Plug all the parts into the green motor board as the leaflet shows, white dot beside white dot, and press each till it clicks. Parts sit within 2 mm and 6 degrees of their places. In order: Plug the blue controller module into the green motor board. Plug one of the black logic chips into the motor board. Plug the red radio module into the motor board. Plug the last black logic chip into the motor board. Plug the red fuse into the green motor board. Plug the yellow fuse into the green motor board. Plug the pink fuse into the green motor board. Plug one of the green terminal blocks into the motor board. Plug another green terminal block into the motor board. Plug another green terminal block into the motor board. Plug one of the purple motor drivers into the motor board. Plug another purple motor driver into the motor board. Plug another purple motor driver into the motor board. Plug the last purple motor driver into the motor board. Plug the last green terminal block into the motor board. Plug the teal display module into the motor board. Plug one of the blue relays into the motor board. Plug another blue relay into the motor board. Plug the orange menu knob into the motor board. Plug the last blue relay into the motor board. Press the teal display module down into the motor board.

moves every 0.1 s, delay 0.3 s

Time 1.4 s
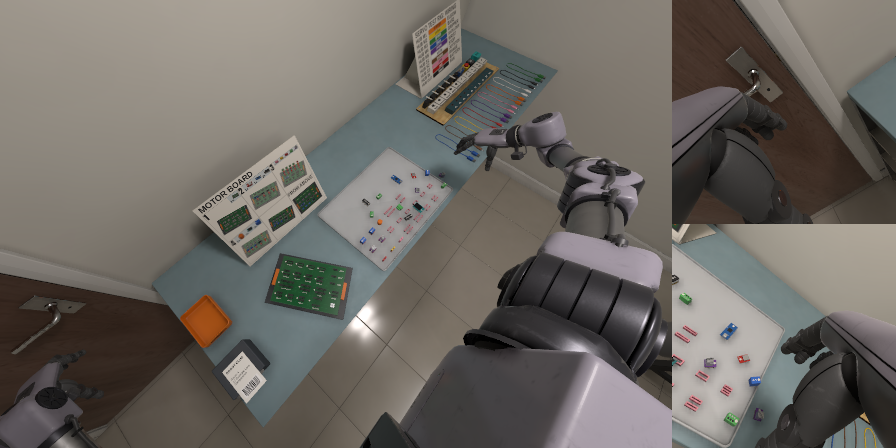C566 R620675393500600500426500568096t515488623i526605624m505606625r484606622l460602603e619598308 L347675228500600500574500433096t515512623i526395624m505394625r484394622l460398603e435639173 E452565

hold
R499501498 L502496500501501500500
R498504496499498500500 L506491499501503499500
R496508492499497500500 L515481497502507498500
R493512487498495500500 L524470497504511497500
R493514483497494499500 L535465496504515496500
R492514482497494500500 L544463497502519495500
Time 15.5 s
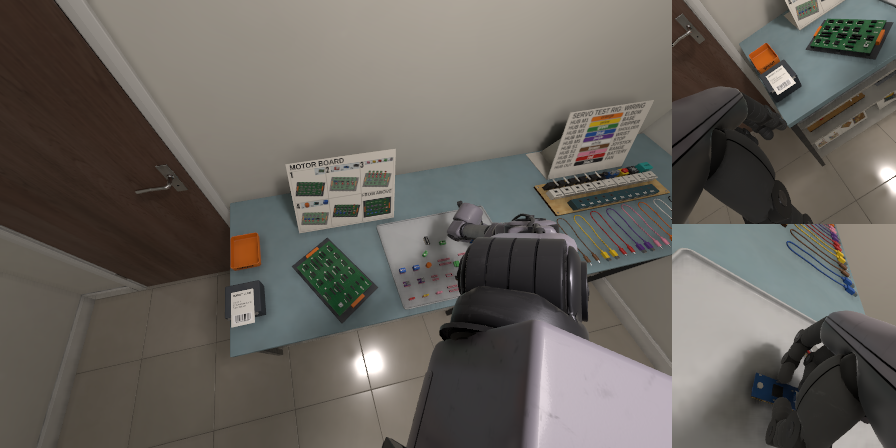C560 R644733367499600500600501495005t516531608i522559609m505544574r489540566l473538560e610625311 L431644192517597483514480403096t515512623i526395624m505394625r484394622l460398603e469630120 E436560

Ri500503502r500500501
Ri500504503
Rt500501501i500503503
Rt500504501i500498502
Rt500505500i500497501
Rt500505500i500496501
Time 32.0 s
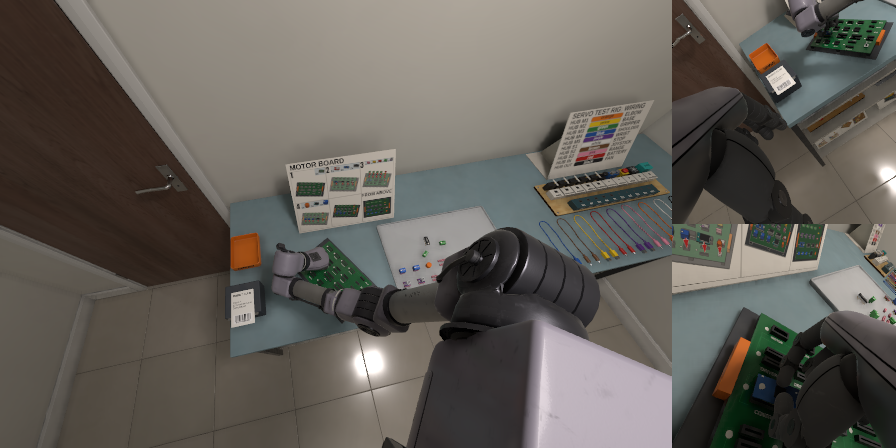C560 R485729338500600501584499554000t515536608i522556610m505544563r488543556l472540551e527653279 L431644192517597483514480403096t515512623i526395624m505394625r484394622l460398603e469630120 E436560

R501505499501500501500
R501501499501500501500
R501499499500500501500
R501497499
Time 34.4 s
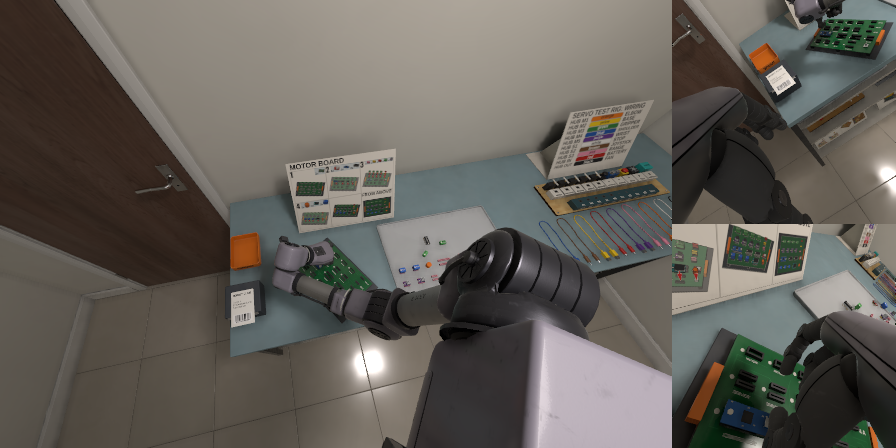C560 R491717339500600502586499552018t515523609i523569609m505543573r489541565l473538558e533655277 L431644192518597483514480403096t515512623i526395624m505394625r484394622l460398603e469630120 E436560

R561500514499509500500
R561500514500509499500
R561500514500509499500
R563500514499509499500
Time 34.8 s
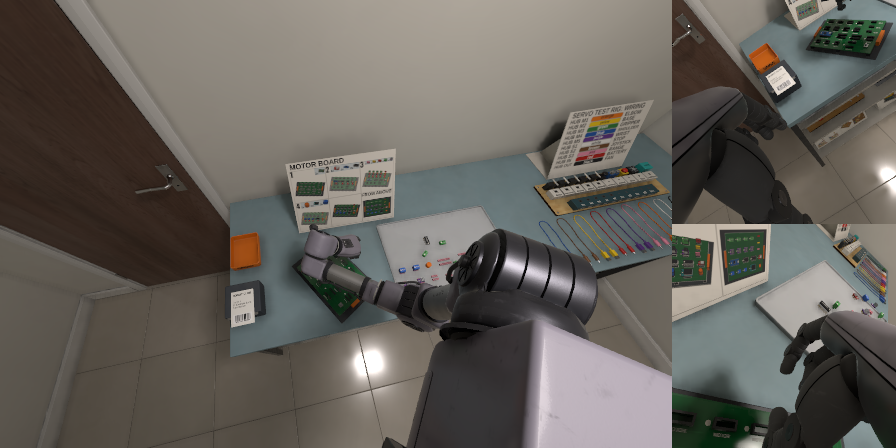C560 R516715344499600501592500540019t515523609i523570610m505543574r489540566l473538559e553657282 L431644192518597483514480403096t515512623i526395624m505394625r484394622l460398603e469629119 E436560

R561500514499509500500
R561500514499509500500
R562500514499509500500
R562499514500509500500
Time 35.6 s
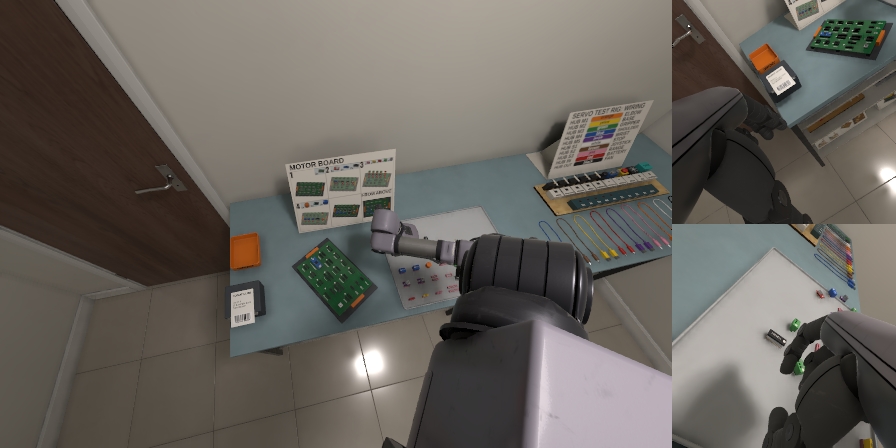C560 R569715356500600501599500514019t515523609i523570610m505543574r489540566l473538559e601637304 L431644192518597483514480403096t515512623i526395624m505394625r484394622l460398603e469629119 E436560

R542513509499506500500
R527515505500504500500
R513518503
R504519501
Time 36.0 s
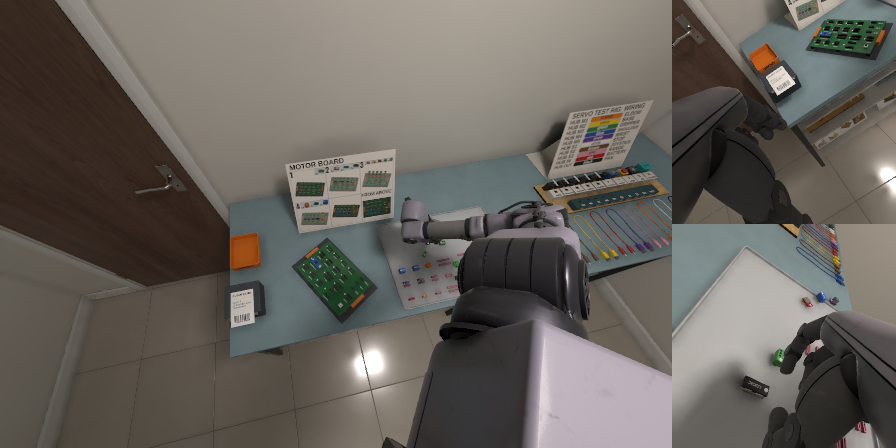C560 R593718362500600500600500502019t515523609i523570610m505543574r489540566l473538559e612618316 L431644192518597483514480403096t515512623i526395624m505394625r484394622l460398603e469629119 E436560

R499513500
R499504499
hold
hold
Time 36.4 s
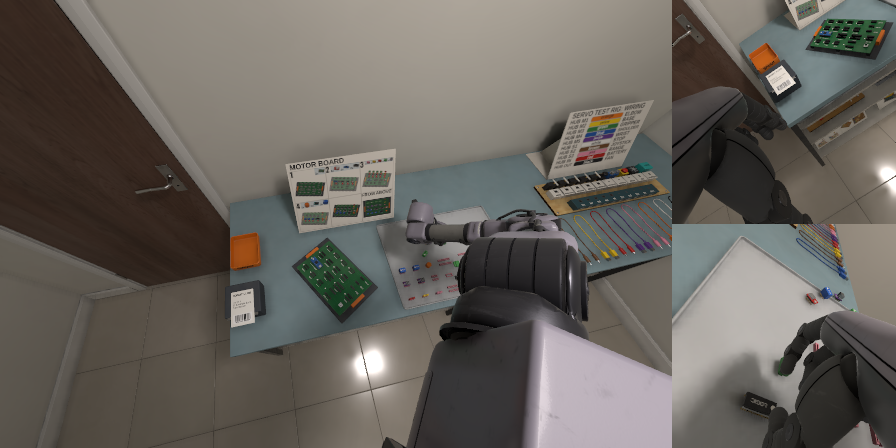C560 R598725363499600500600501499019t515523609i523570610m505543574r489540566l473538559e611623313 L431644192517597483514480403096t515512623i526395624m505394625r484394622l460398603e469630120 E436560

R500507500500501500500t500502499i500498500
R501514501t500506499i499495500
R501516500t500505500
R500514500t501502499i500498499
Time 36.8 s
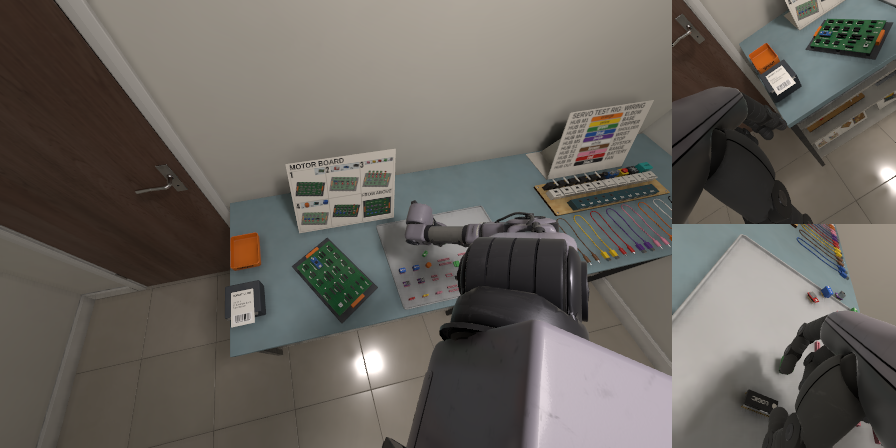C560 R598725363500600500600500499019t515523609i523570610m505543574r489540566l473538559e610624312 L431644192518597483514480403096t515512623i526395624m505394625r484394622l460398603e469630120 E436560

R500509500t501506498i500494497m500500498r500500498l500500498
R500505500t500499500i500499500m500500501r500500501l500500501
R500504500m500500501r500500501l500500501
R500504500t500503499i500495499m500500499r500500499l500500499
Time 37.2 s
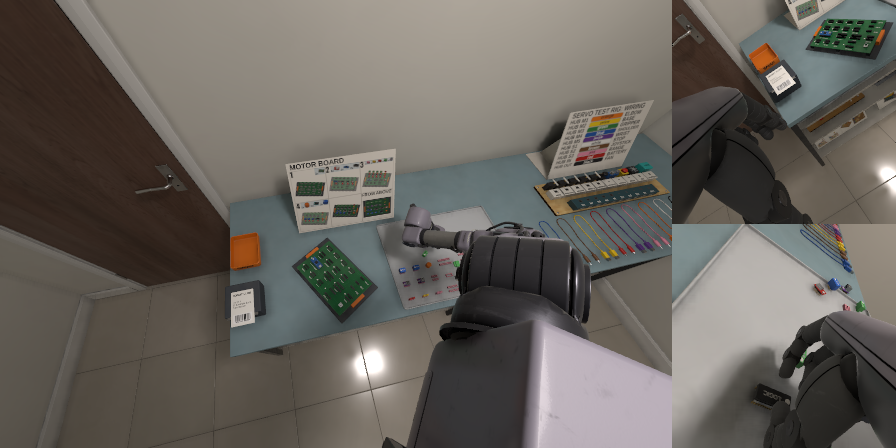C560 R599731363500600500600500498012t515528608i523566609m505543574r489540566l473538559e606630309 L431644192518597483514480403096t515512623i526395624m505394625r484394622l460398603e469630120 E436560

Rt500500501i500501501m500500501r500500501l500500501
R500501500m500500501l500500501
Rm500500501r500500501l500500501
hold
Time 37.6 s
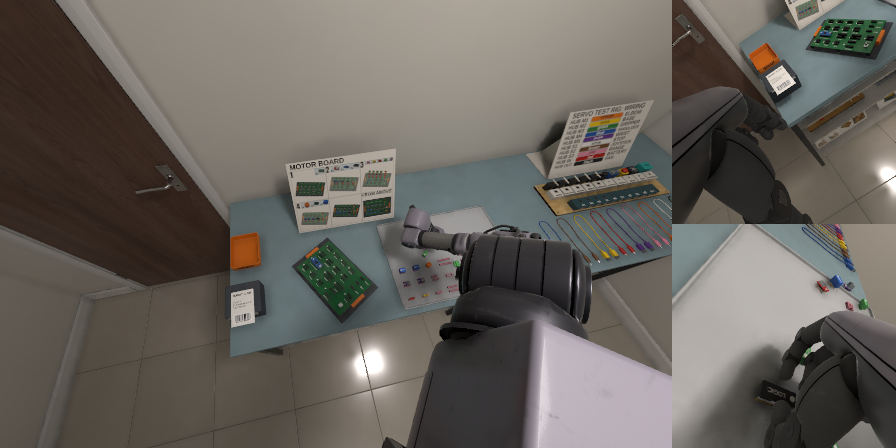C560 R599733363500600500600500498008t516530607i522561608m505543573r489540565l473538559e604632308 L431644192518597483514480403096t515512623i526395624m505394625r484394622l460398603e469630120 E436560

Rt500502500i500498500
Rt500506500i500495500
Rt500506500
Ri500495500
Ri500495500
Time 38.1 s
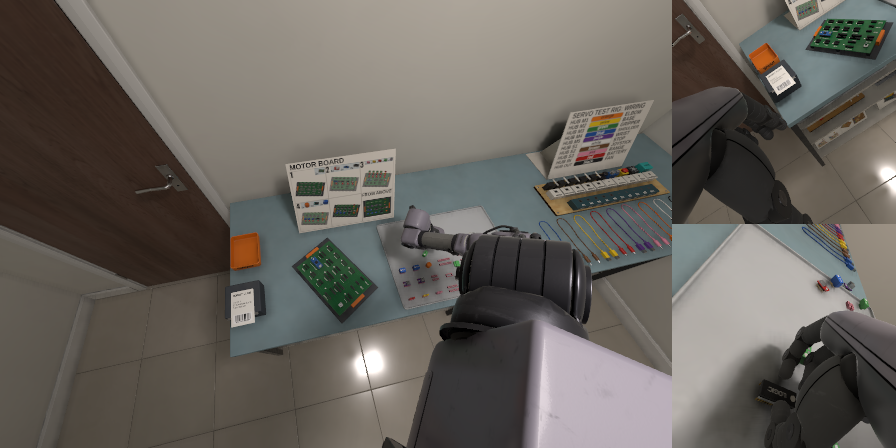C560 R599734363500600500600500499010t516529609i522564610m505543574r489540566l473538560e604633308 L431644192518597483514480403096t515512623i526395624m505394625r484394622l460398603e469630120 E436560

Rt500501500i500495500
Rt500500498i500498498
Rt501502497i500497497m500500498r500500498l500500498
R499499500t501505497i500495497m500500497r500500497
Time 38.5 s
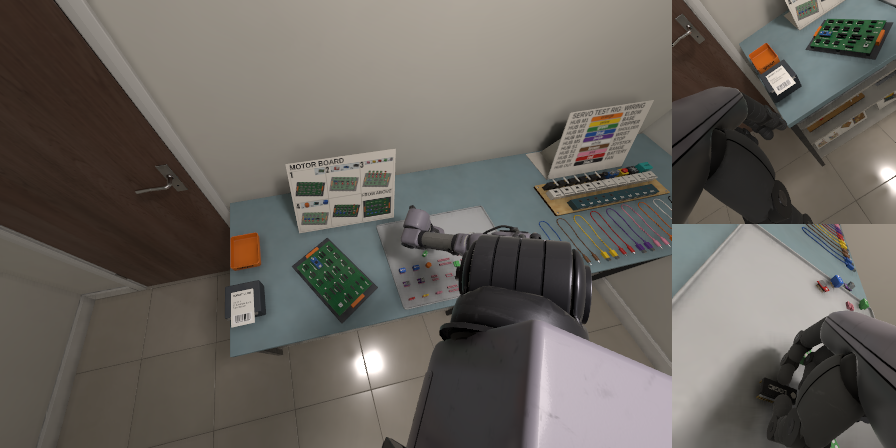C560 R599734363500600500600500499002t516534609i522559610m505543574r489540566l473538560e604633308 L431644192518597483514480403096t515512623i526395624m505394625r484394622l460398603e469630120 E436560

R500496500m500500497l500500497
R500493500t500506499m500500497r500501498
R501489500t500507498i499494497m500500497r500501498l500501498
R501485499m500500497r500501498l500501498
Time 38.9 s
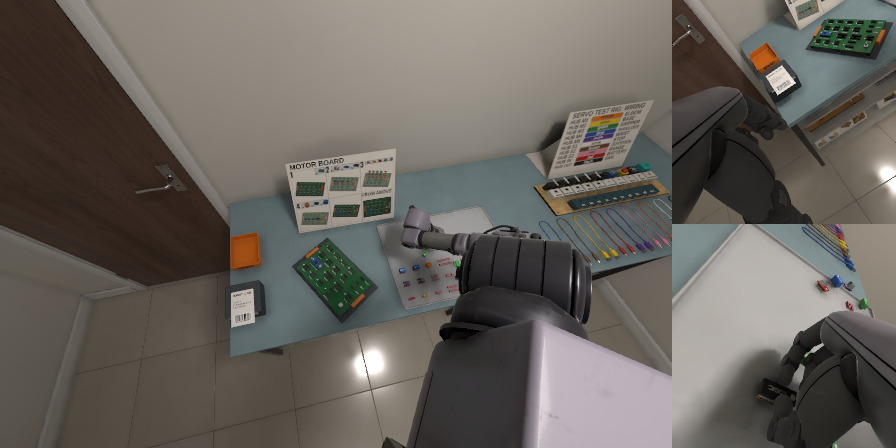C560 R598733363500600500600500499002t516533608i522557609m505543572r489540564l473538558e604632308 L431644192518597483514480403096t515512623i526395624m505394625r484394622l460398603e469630120 E436560

R501482500t501508496i499492496r500500497
R499481500499499500500
R495480499499495500500t501509496i499491496m500501498r500501498l500500498
R489479497500489500500t501510496i499491495
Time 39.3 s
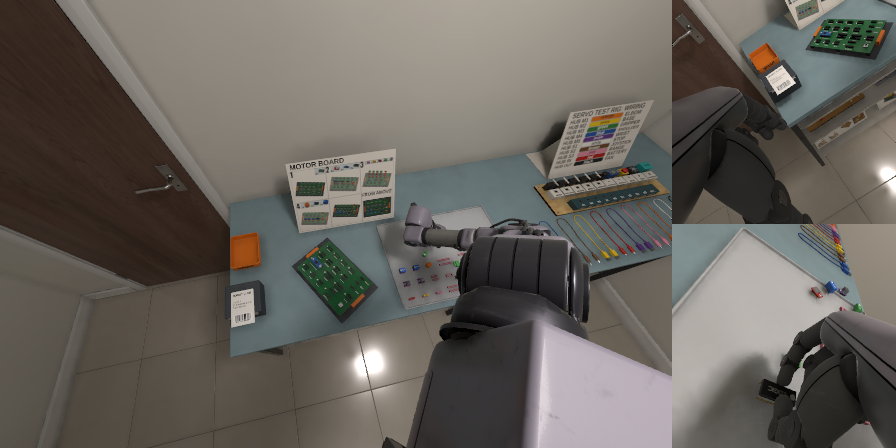C560 R599728363500600501600500499002t515534609i522557610m505544568r489541561l473539555e608628310 L431644192518597483514480403096t515512623i526395624m505394625r484394622l460398603e469630120 E436560

R479482492500478500500t501511495i499490494m500501498r500501499l500501498
R471487489500470500500t502512494i499489493m500500498r500500499
R465493487500465500500
R464498487500463500500t502513493i499488492m500500498r500500498l500500499
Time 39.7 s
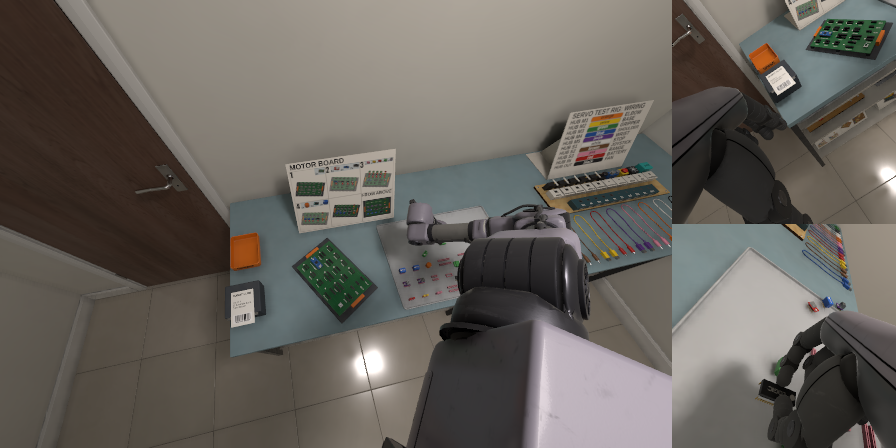C560 R595719362500600501599500510002t515534609i522557610m505544566r488542559l473539553e613619314 L431644192518597483514480403096t515512623i526395624m505394625r484394622l460398603e469630120 E436560

R464501487500463500500
R464501487500462501500
R464501487500462501500
R465501487501463501500
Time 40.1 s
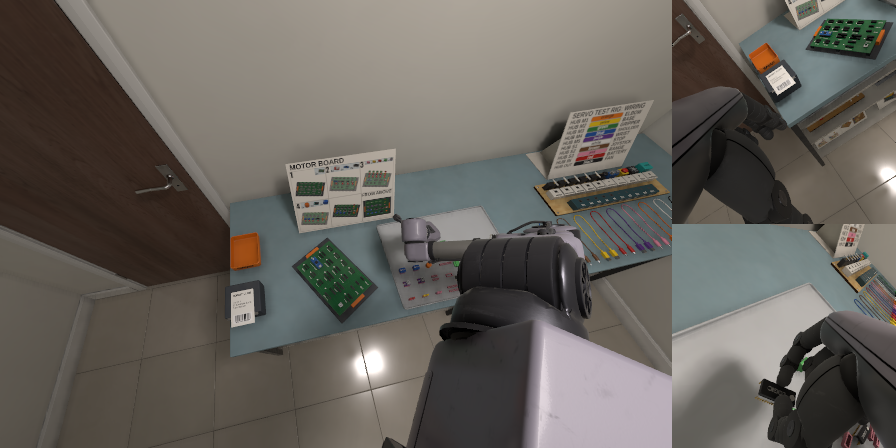C560 R583716357500600500586500552002t515534609i522557610m505544565r488542558l472540552e616622305 L431644192518597483514480403096t515512623i526395624m505394625r484394622l460398603e469630120 E436560

R464501487501463501500t502514493i499487492m500500499r500501499l500501499
R464500487500463500500
R464500487500462500500
R463501487500462501500
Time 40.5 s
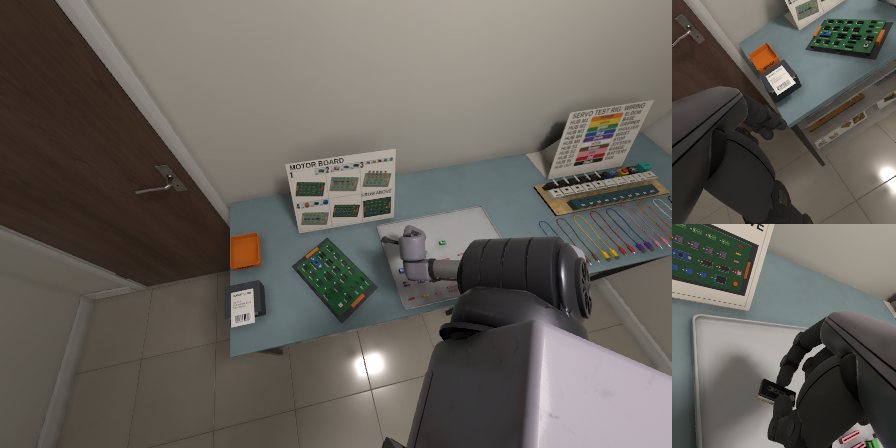C560 R566717351500600500540500592002t515534609i522557610m505545564r488542557l472539552e617627293 L431644192517597483514480403096t515512623i526395624m505394625r484394622l460398603e469630120 E436560

R464501487500462501500
R464500487500462501500
R464500487500462501500
R465500487500463501500
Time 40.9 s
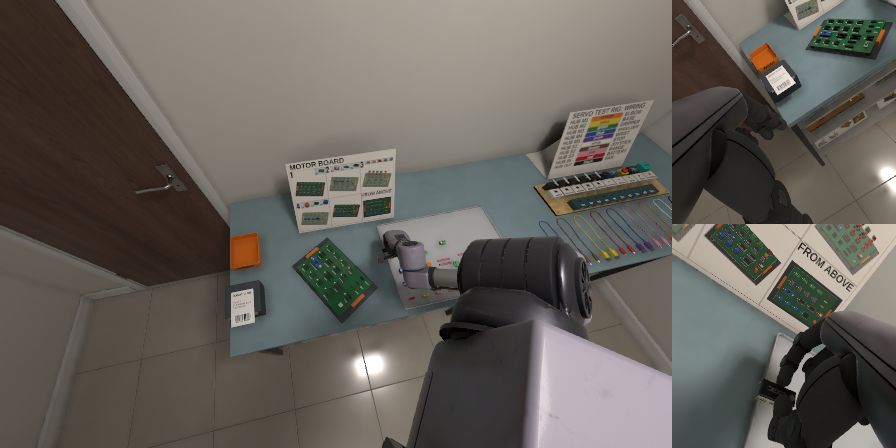C560 R551717346501600500487500599002t515534609i522557610m505545563r488543556l472540551e617629287 L431644192518597483514480403096t515512623i526395624m505394625r484394622l460398603e469630120 E436560

R463500487499462501500
R463500488499462501500
R464500488500463501500
R465500488500463500500
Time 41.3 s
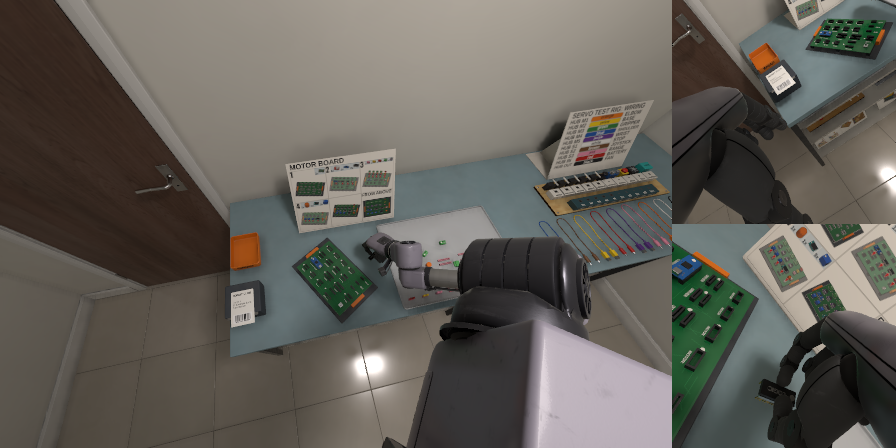C560 R536717340501600500437500577002t515534609i522557610m505545563r488543556l472540551e616631287 L431644192518597483514480403096t515512623i526395624m505394625r484394622l460398603e469630120 E436560

R464501488499462500500
R463500488499463500500
R463499487499462500500
R463500487499462501500
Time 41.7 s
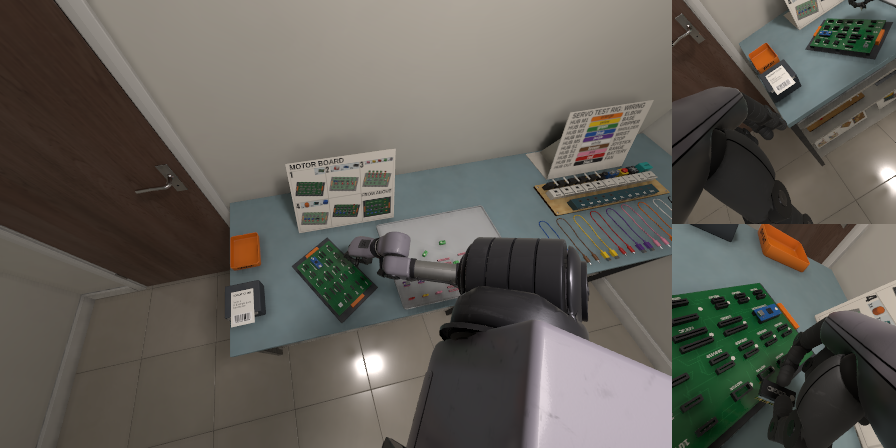C560 R521717335501600501406501534002t515534609i522557610m505545563r488543556l472540551e610635291 L431644192517597483514480403096t515512623i526395624m505394625r484394622l460398603e469630120 E436560

R464504488499463501500
R465509488499465500500
R473513491499473500500
R482514494499482500500
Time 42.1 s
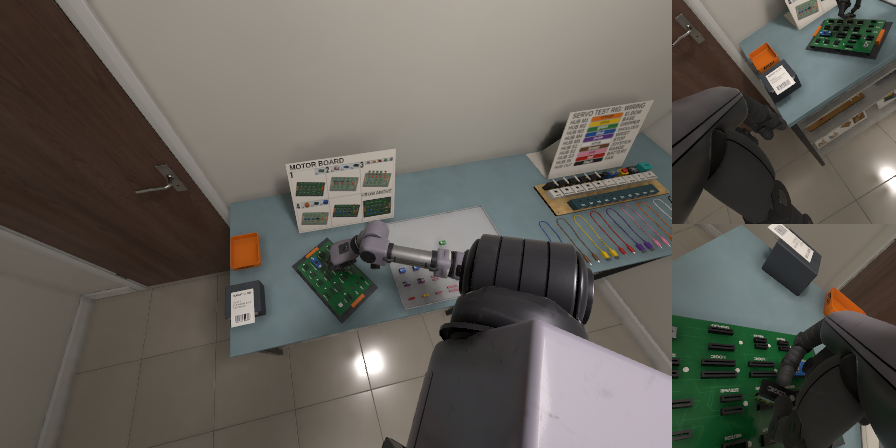C560 R508717330501600501401501487002t515534609i522557610m505545563r488543556l472540551e598641298 L431644192517597483514480403096t515512623i526395624m505394625r484394622l460398603e469630120 E436560

R492509497499491500500
hold
hold
hold
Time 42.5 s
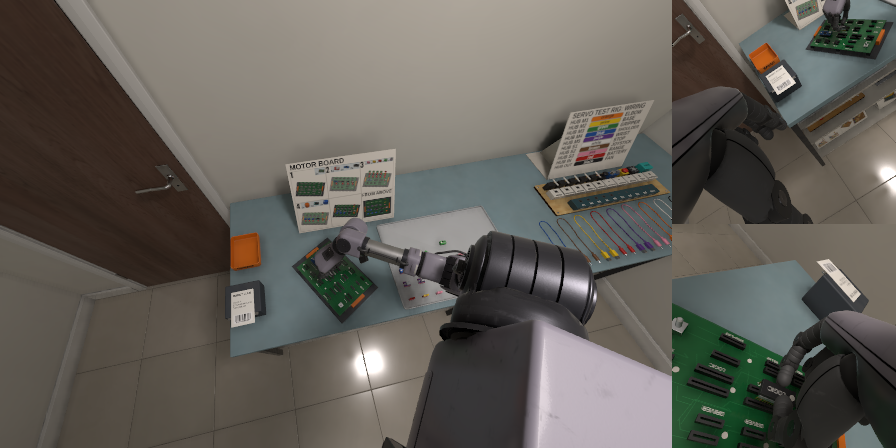C560 R496722326500600500415500448002t515534609i522557610m505545563r488543556l472540551e581649298 L431644192517597483514480403096t515512623i526395624m505394625r484394622l460398603e469630120 E436560

R498506500500501496500t503516492i499485490
R497510500499501493500t504521488i499481486
R497510500497500493500i499480486
R499508501496500495500t504522488
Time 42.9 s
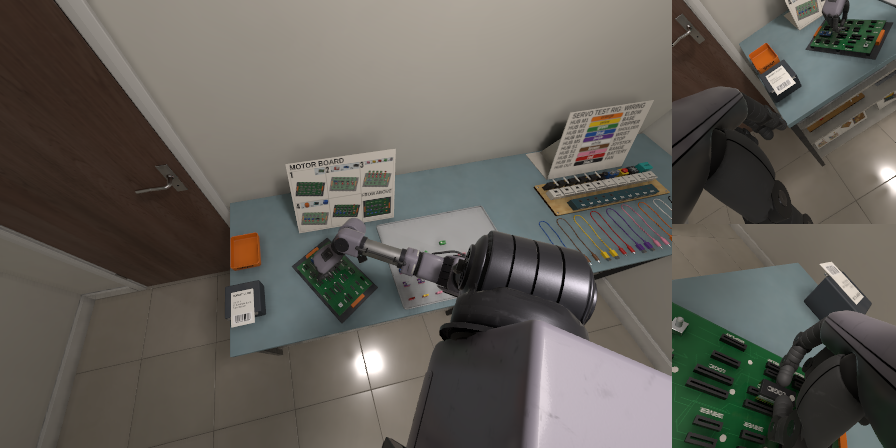C560 R496723326501600500415501447002t515534609i522557610m505545563r488543556l472540551e579650298 L431644192518597483514480403096t515512623i526395624m505394625r484394622l460398603e469630120 E436560

R500505501497500497500
R499503500
R499502501
R499502501
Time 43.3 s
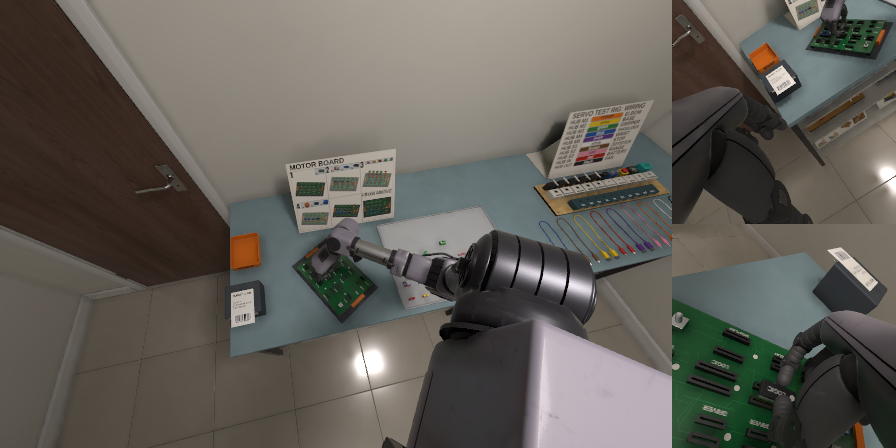C560 R496726326509600496415506448002t515534609i522557610m505545563r488543556l472540551e572652298 L431644192518597483514480403096t515512623i526395624m505394625r484394622l460398603e469630120 E436560

R499503501501500501500
R499503501503500502500
R500504500504500503500
R500505500505500505500
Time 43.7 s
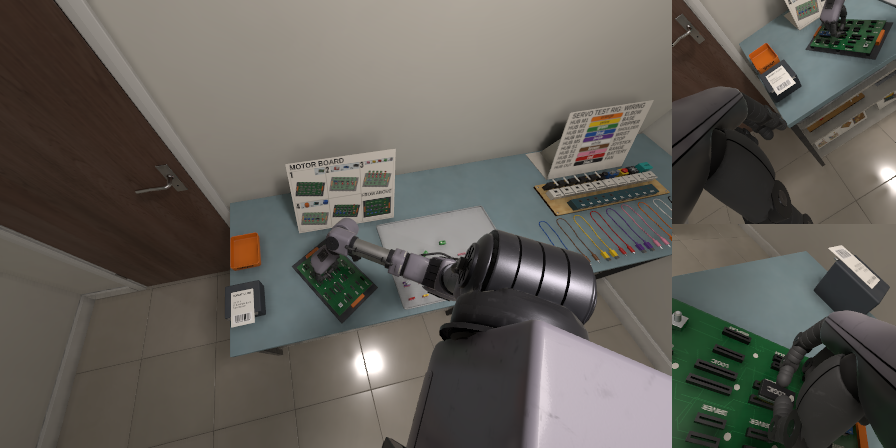C560 R495727326510599495415506447001t515534609i522556610m505545563r488543556l472540551e571652298 L431644192518597483514480403096t515512623i526395624m505394625r484394622l460398603e469630120 E436560

R501507499506500506500
R501509498506501506500
R501510498504500504500
R501511499502500502500
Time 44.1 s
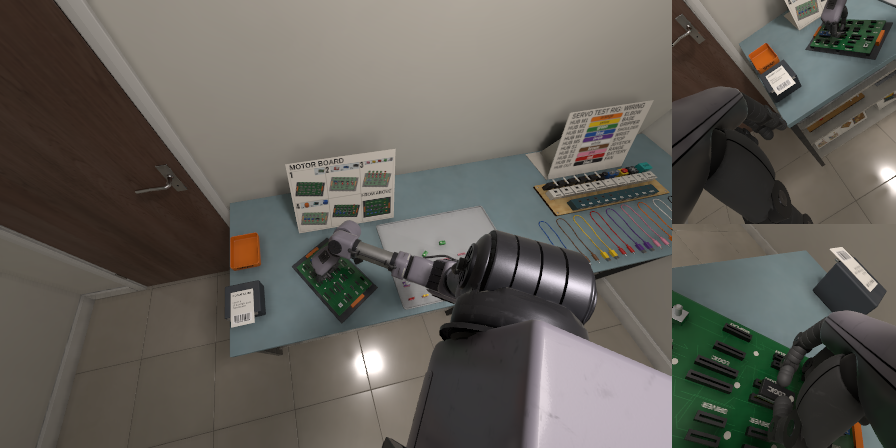C560 R495728326505600501415505448002t515534609i522556610m505545563r488543556l472540551e573652297 L431644192518597483514480403096t515512623i526395624m505394625r484394622l460398603e469630120 E436560

R501509499501500500500
R501508500500500499500
R500505500498500498500
R500501500
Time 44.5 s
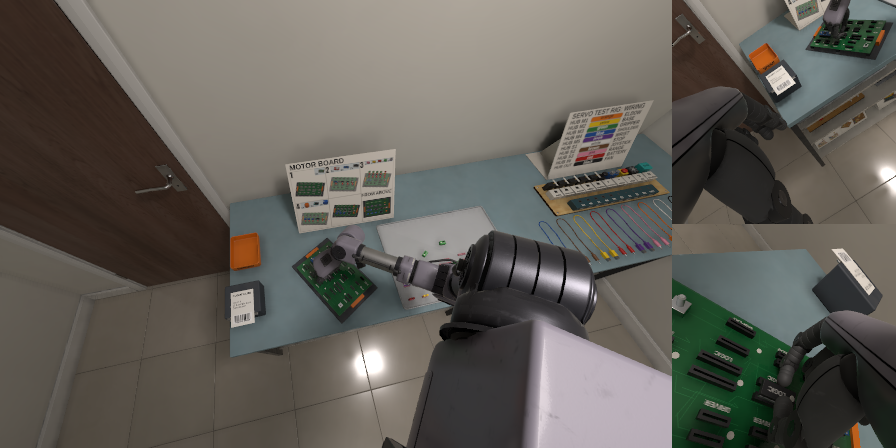C560 R495729326500600506415503448002t515533609i522556609m505545563r488543556l472540551e576652294 L431644192518597483514480403096t515512623i526395624m505394625r484394622l460398603e469630120 E436560

R500499500498500499500
R500497500
hold
R500498500
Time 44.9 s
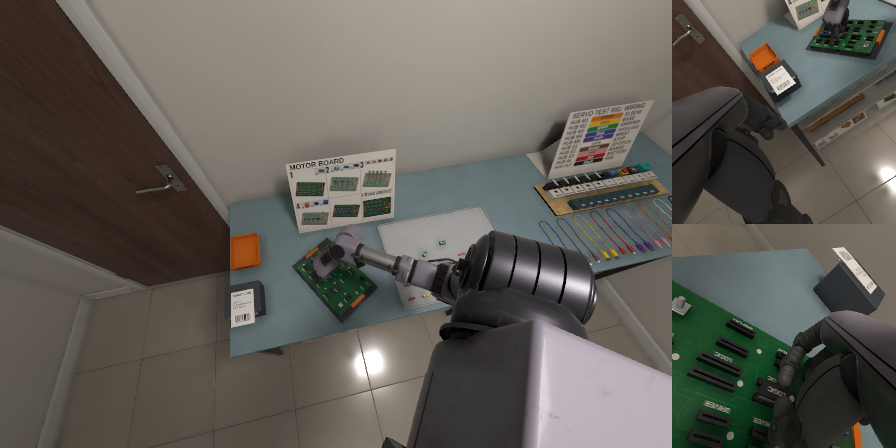C560 R495729326502600505415504448002t515533609i522556610m505545563r488543556l472540551e575652294 L431644192518597483514480403096t515512623i526395624m505394625r484394622l460398603e469630120 E436560

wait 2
R500500500t502511494i499489493
R500501500t500499500i500499500
Ri500501500
R500500500t500499500
R500498500t500499500i500502500
R500496500t500498500i500503500m500500501r500500501l500500501
R500493500t500495499i500506499m500499505r500498505l500499504
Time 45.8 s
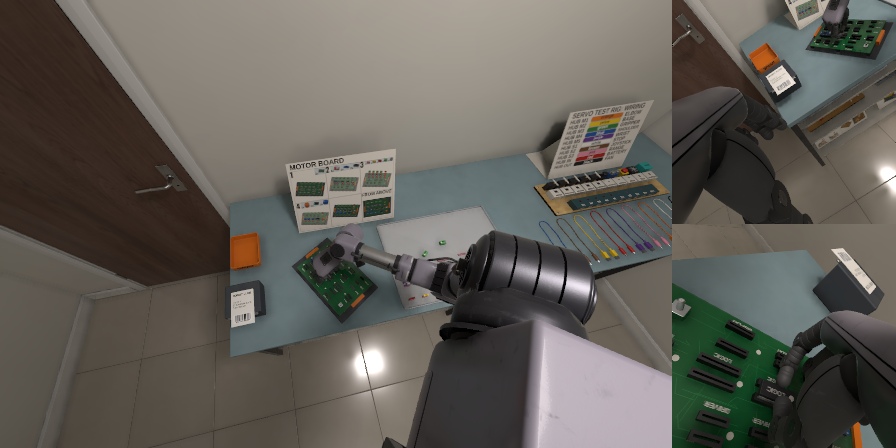C560 R495729326502600504415504448002t515534610i522556611m505545563r488543556l472540551e575652295 L431644192518597483514480403096t515512623i526395624m505394625r484394622l460398603e469630120 E436560

R501489500t501493500i501508499m500498507r500499505
R500482500t501492499i501508499m500499507r500499505l500499504
R500478500t500495500m500500506r500499505l500499504
R500485500t500498499m500501504r500499505l500499504
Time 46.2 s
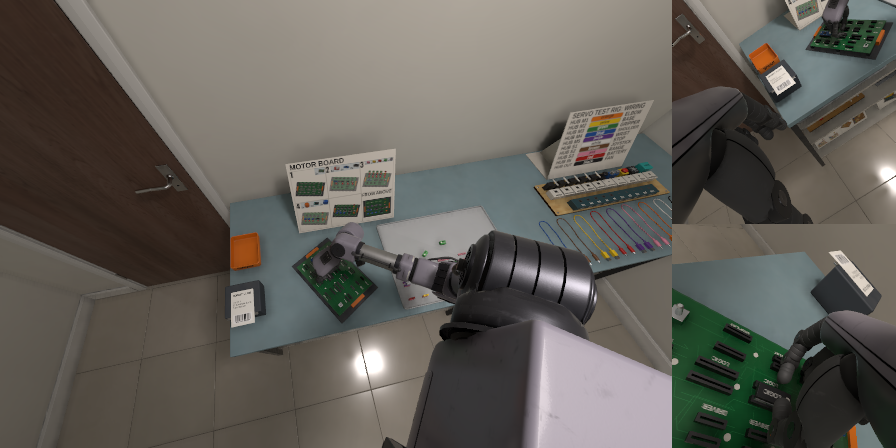C560 R495726326502600504415504448007t515531609i522561610m505544566r488542559l472540553e576652295 L431644192518597483514480403096t515512623i526395624m505394625r484394622l460398603e469630120 E436560

Rr500499504l500499503
Rm500500502l500499502
R500500500m500500501
B500499499
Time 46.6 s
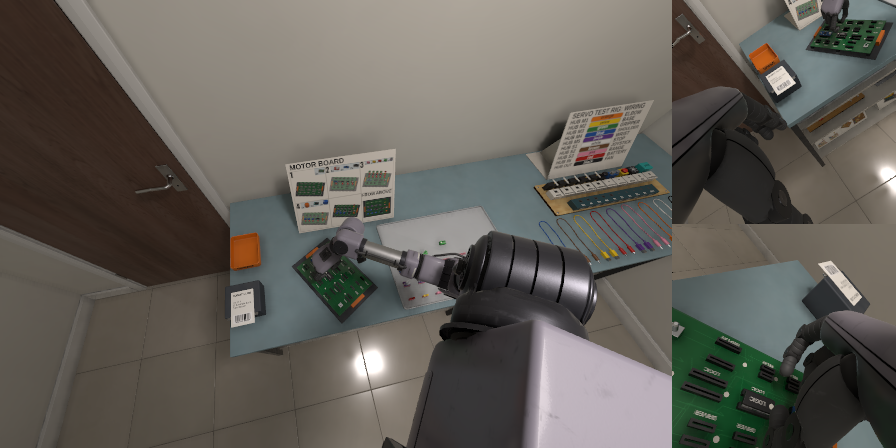C560 R496719326502600504415504448016t515525609i523568610m505543573r489541564l473538557e579650297 L431644192518597483514480403096t515512623i526395624m505394625r484394622l460398603e469630120 E436560

B498495493
B495486481
B491475466
B487464452
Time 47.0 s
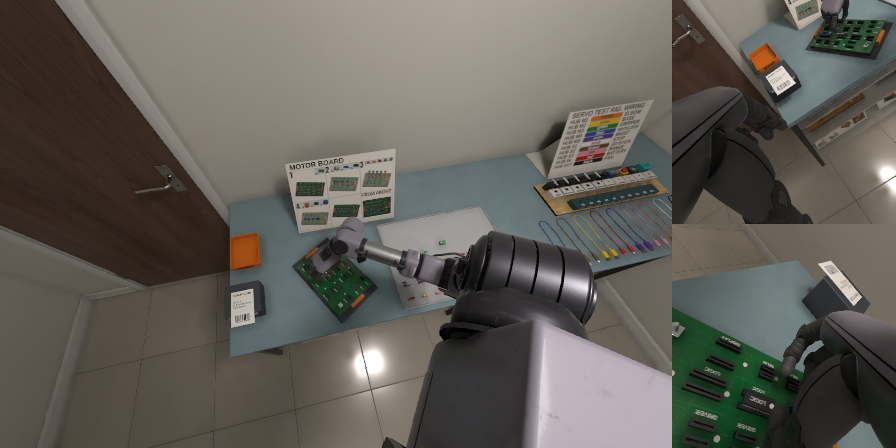C560 R496719326502600504415504448016t515525608i523568610m505544574r489540566l473538559e579650297 L431644192518597483514480403096t515512623i526395624m505394625r484394622l460398603e469630120 E436560

B483456441
B481451434
B479447428
B477444423
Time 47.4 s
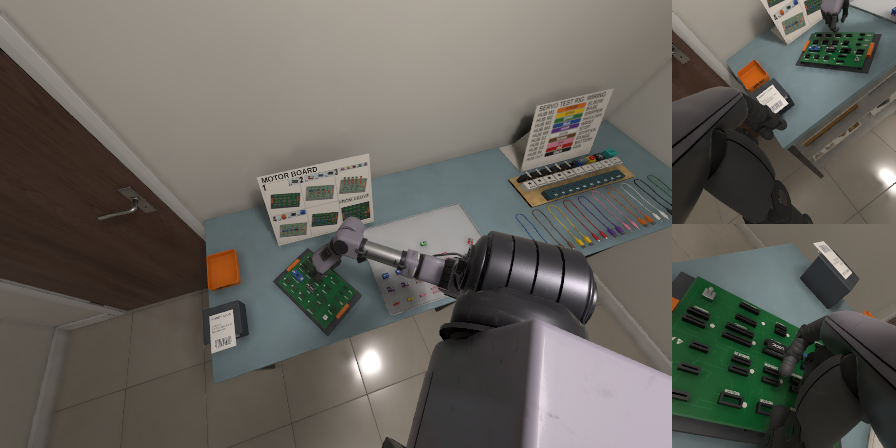C560 R497717328502600504414504450016t515525608i523568610m505544574r489540566l473538559e577647297 L430641196517597482512480403096t515512623i526395624m505394625r484394622l460398603e466627119 E436560

B477444424
B479447428
B481452434
B483458441
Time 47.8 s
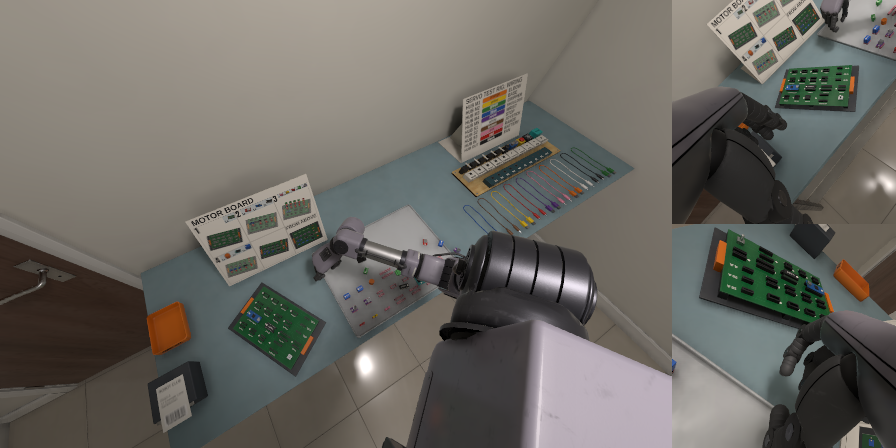C560 R496717331502600504413504450016t515525608i523568610m505544574r489540566l473538559e575647299 L428642198517597482511480403096t515512623i526395624m505394625r484394622l460398603e464627121 E436560

B487466453
B491475466
B495486481
hold
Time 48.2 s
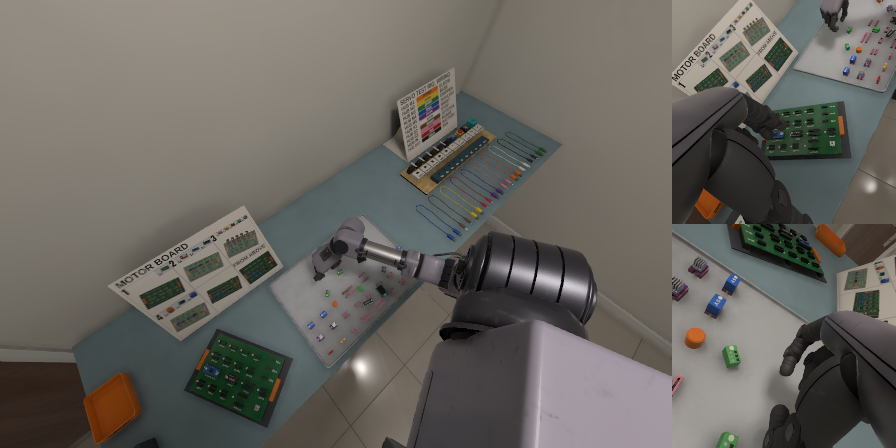C560 R495715325502600504414504450016t515525608i523568610m505544574r489540566l473538559e575646294 L427640193517597482512480403096t515512623i526395624m505394625r484394622l460398603e464626117 E436560

hold
hold
hold
hold
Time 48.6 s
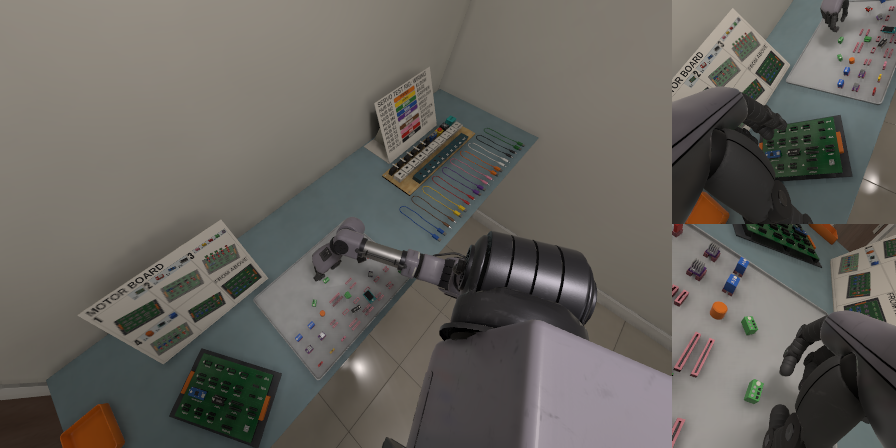C560 R491715325502600504415504448016t515525608i523568610m505544574r489540566l473538559e575645297 L426640192518597483514480403096t515512623i526395624m505394625r484394622l460398603e464625120 E436560

hold
R508501504500495500500
R518502510500489500500
R533505520500480499500
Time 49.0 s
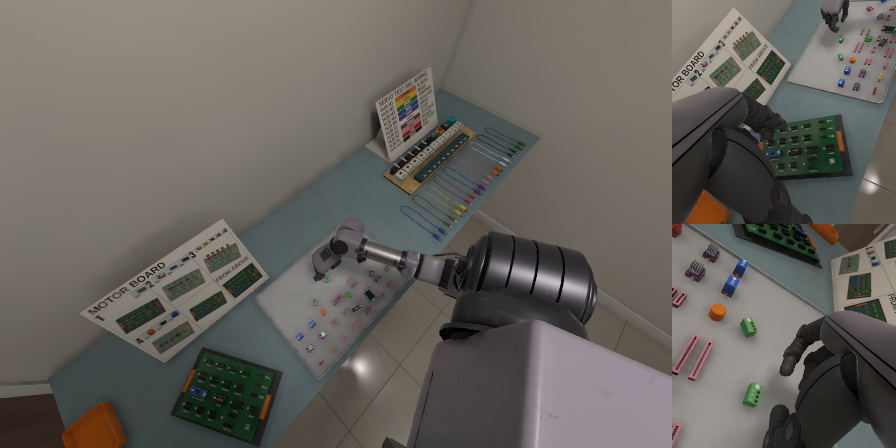C560 R491715326502600504415504448016t515525608i523568610m505544574r489540566l473538559e575645297 L426640192518597483514480403096t515512623i526395624m505394625r484394622l460398603e464625120 E436560

R544506526500472499500
R550505529500468500500
R553503531500466500500
R552501530500466499500
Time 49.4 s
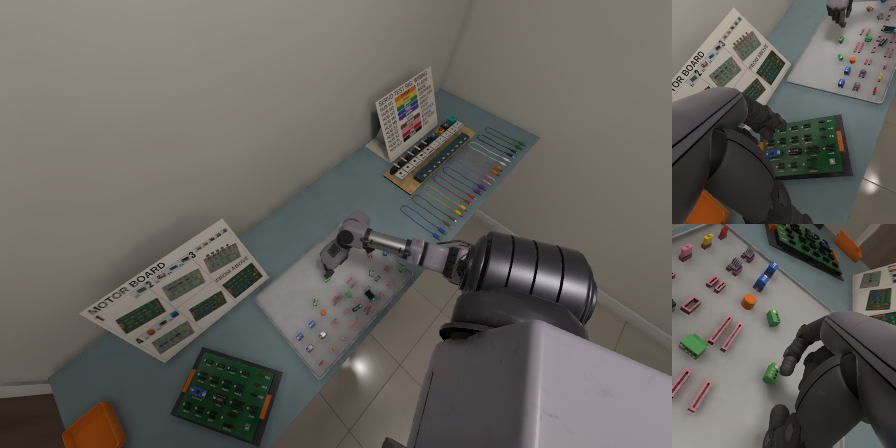C560 R501716331502600504428504431016t515525608i523568610m505544574r489540566l473538559e578642304 L426640192518597483514480403096t515512623i526395624m505394625r484394622l460398603e464625120 E436560

R548501528500468499500
R537507522500476499500
R526511515500484499500
R512509506500492499500
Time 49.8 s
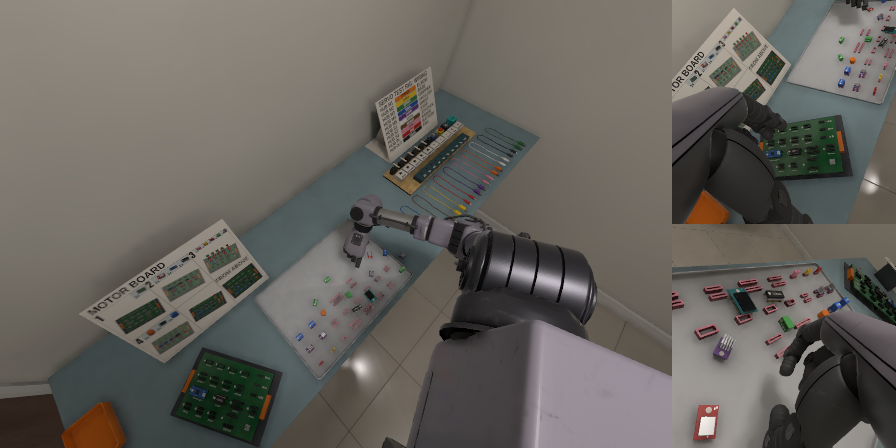C560 R522717344499600505468505405016t515525608i523568610m505544574r489540566l473538559e581633317 L426640192518597483514480403096t515512623i526395624m505394625r484394622l460398603e464625119 E436560

hold
hold
hold
R501508500t500502500i500498500
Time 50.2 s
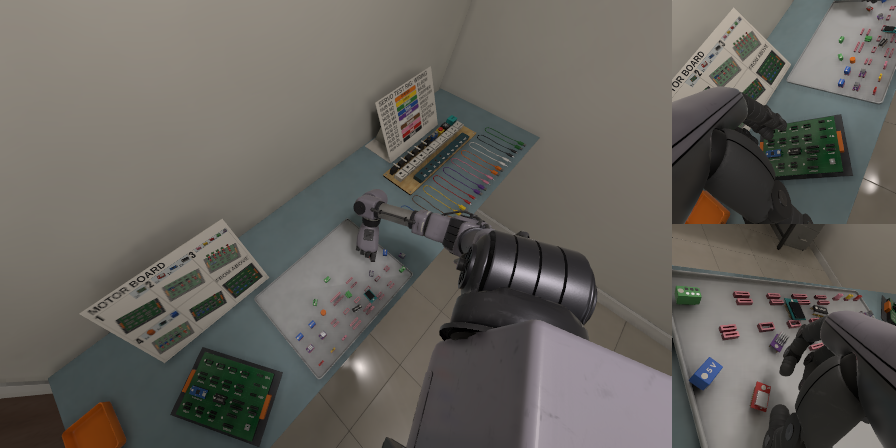C560 R531720349499600505488505401016t515525608i523568610m505544574r489540566l473538559e579633319 L426640192517597483514480403096t515512623i526395624m505394625r484394622l460398603e464625120 E436560

R501516500500502499500t500505500i500495500
R500519499
R500515500
R500510500
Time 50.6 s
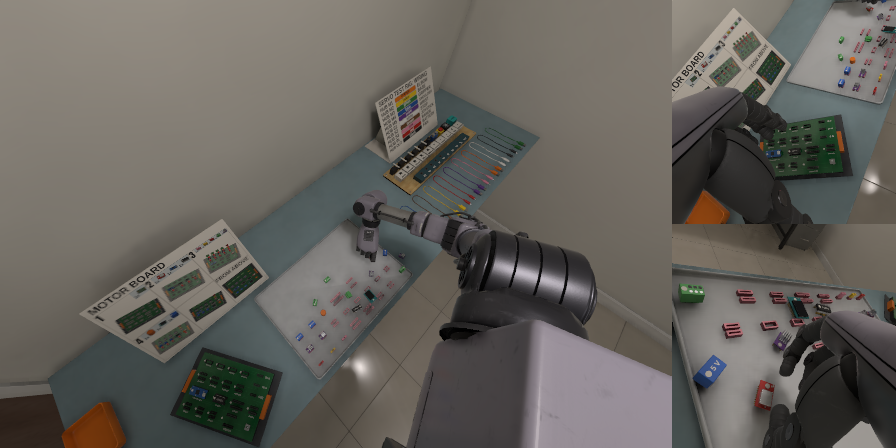C560 R532723349499600505488505401015t515526608i523567610m505544574r489540566l473538559e578633319 L426640192517597483514480403096t515512623i526395624m505394625r484394622l460398603e464625120 E436560

R500506501t500497500i500499500
R500504500t500500499i499496498m500500499r500500499l500500499
R500504500t500499500i500499500m500500501r500499500l500500501
Rm500500501r500499500l500500501
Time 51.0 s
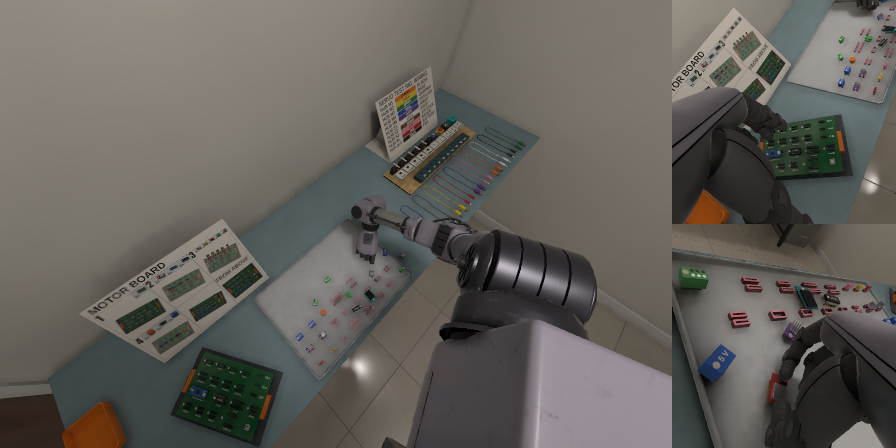C560 R532728349500600505487505401009t516530608i522563610m505544574r489540566l473538559e572637317 L426640192517597483514480403096t515512623i526395624m505394625r484394622l460398603e464625120 E436560

Rt500501501i500502502m500500501r500500501l500500501
Ri500503502
Rt500502500r500501500
Ri500503502
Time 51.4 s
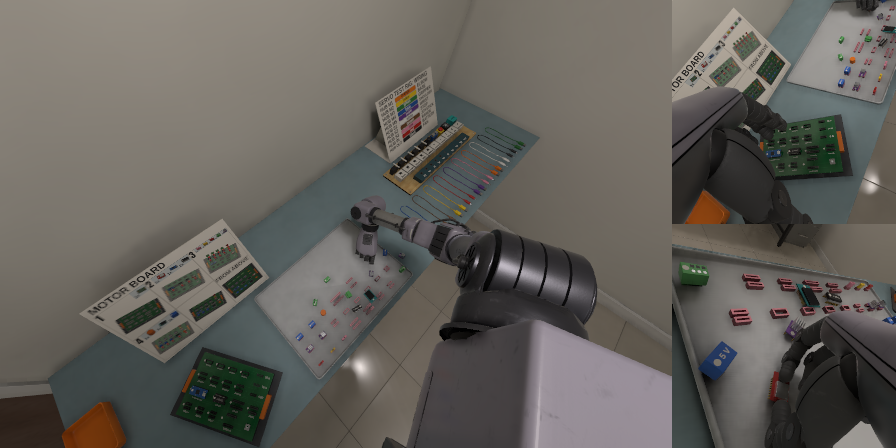C560 R532729349500600505487505401009t516529608i522561608m505544575r489539566l473538560e571637317 L426640192517597483514480403096t515512623i526395624m505394625r484394622l460398603e464625120 E436560

hold
Rt500503500i500499502
Rt500505500i500496501
hold
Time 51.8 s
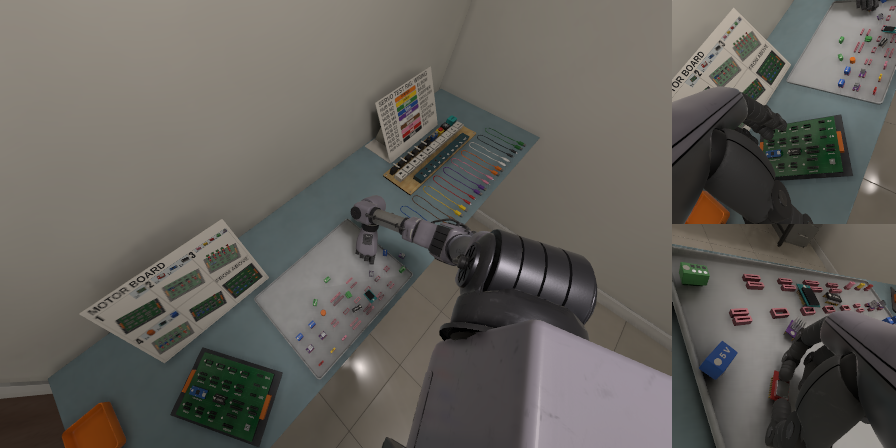C560 R532729349500600505487505401007t516530608i522562609m505544575r489540566l473538560e571637317 L426640192518597483514480403096t515512623i526395624m505394625r484394622l460398603e464625120 E436560

Rt500504500i500496501
Rt500498500i500500501
Rt501502498i500497498m500500498r500500499l500500499
R500501500m500500497r500500498l500500498
R500497500t501505498i500496498m500500497r500500497l500500497
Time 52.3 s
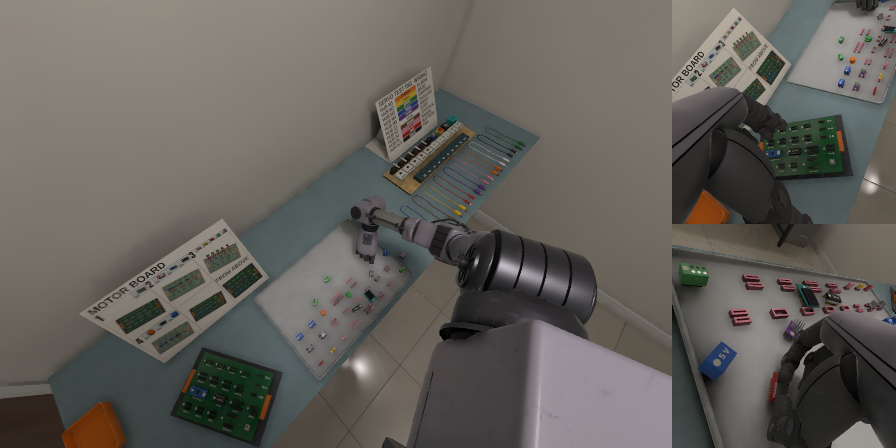C560 R532729349500600505487505401003t515534609i522559610m505544575r489540566l473538560e571637317 L426640192517597483514480403096t515512623i526395624m505394625r484394622l460398603e464625120 E436560

R500491501m500500497r500500497
R501482501t500504499m500500497l500500498
R500476500t500505498i500495498r500500498l500501498
R501474500m500500498r500501498
R500477500t501506498i500494498m500500498r500501498l500501498
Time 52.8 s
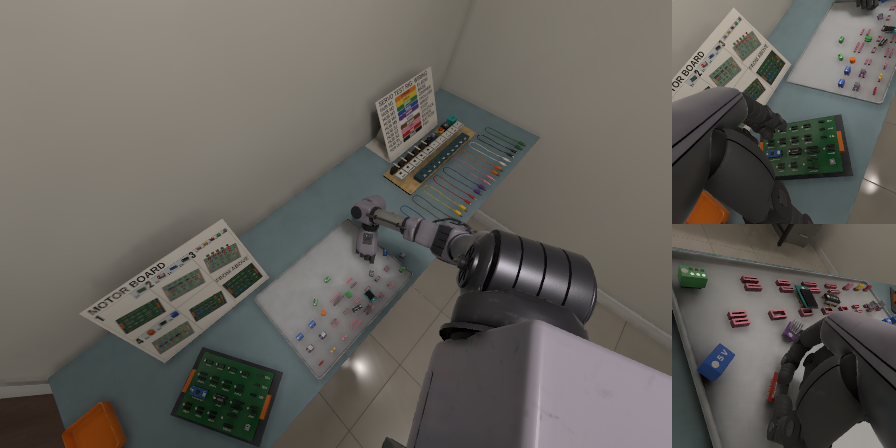C560 R532728349500600505487505401002t516534608i522558609m505544571r489540563l473538557e573637317 L426640192518597483514480403096t515512623i526395624m505394625r484394622l460398603e464625120 E436560

R500488500t501507498i500493497m500500498r500501498
Rt501508497i499492496m500500498
Rt501509496i499491495r500500498l500500499
R500500500
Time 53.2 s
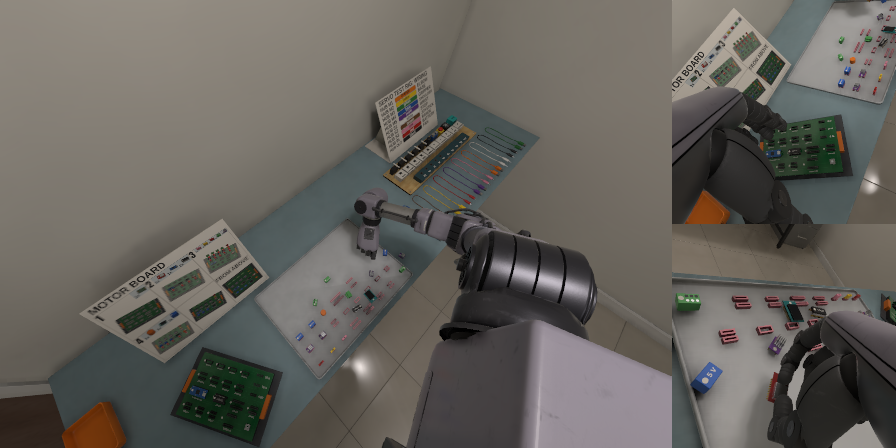C560 R532717349500600506487506401002t516534608i522558609m505544569r488541561l473539555e581631321 L426640192518597483514480403096t515512623i526395624m505394625r484394622l460398603e464625120 E436560

Rt501511495i499490495m500501498l500501498 B500500501
B498500506
Rt501512494i499489493m500501498r500501499 B496500514
Rt502513494i499488493r500501498l500500499 B493500524
